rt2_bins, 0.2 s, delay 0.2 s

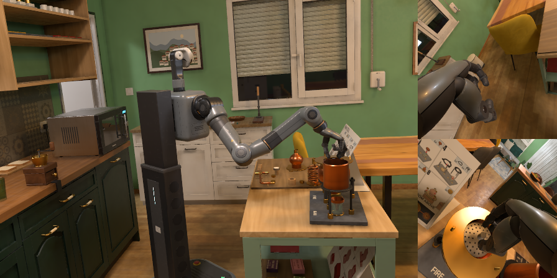R 351 -712 1003, -2 0 -100, 71 -71 -1, 28, tips 17 24 124, 26 69 125, 6 69 125, -13 41 67. L 521 351 1056, 0 0 -100, -100 9 0, 17, tips 17 -23 108, 26 -69 109, 6 -44 75, -13 -40 67. Base. Camera -1165 -1654 1464, 63 75 -20, 75 -65 -8

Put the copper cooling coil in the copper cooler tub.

0 142 148 129 128 128 131 178 128 128 128 128 128 128 128 128 128 128 128 128 128 128 128 128 128 128 210 128 128 128 128 128 128 128 128 128 128 128 128 128 128 128
